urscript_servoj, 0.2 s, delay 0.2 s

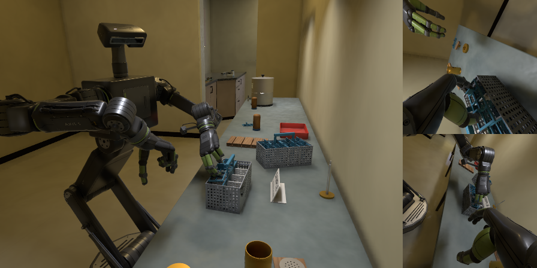R joints 106 74 -103 95 127 -71 -61, 439 -328 207, 1 1 -100, 23 97 1, 77, tips 15 1 124, 24 93 126, 6 93 125, -10 40 66, -21 39 60. L joints 61 10 -64 97 41 -76 -18, 512 -73 135, 48 18 -86, -18 98 11, 54, tips 16 -13 125, 23 -81 126, 6 -81 125, -11 -43 56, -22 -42 51. Torso joints 387. Base. Camera 879 -881 530, -45 84 -29, 88 47 -3
servoj([1.8561, 1.2849, -1.8054, 1.6528, 2.2165, -1.2472, -1.0713]) # right
rq_move(50) # right
set_thumb([0.015, 0.001, 0.124]) # right
set_index([0.024, 0.093, 0.126]) # right
set_middle([0.006, 0.093, 0.125]) # right
set_ring([-0.010, 0.040, 0.066]) # right
set_little([-0.021, 0.039, 0.060]) # right
servoj([1.0733, 0.1811, -1.1098, 1.6945, 0.7170, -1.3241, -0.3195]) # left
rq_move(113) # left
set_thumb([0.016, -0.013, 0.125]) # left
set_index([0.023, -0.081, 0.126]) # left
set_middle([0.006, -0.081, 0.125]) # left
set_ring([-0.011, -0.043, 0.056]) # left
set_little([-0.022, -0.042, 0.051]) # left
set_torso([0.387])
set_base([0.000, 0.000, 0.0000])

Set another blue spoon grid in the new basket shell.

servoj([1.8570, 1.2808, -1.8048, 1.6567, 2.2133, -1.2449, -1.0632]) # right
set_little([-0.021, 0.039, 0.059]) # right
servoj([1.0711, 0.1879, -1.1073, 1.6998, 0.7190, -1.3229, -0.3214]) # left
rq_move(153) # left
set_thumb([0.016, -0.036, 0.121]) # left
set_index([0.023, -0.069, 0.124]) # left
set_middle([0.006, -0.070, 0.123]) # left
set_little([-0.021, -0.042, 0.051]) # left
set_base([0.000, 0.000, 0.0001])
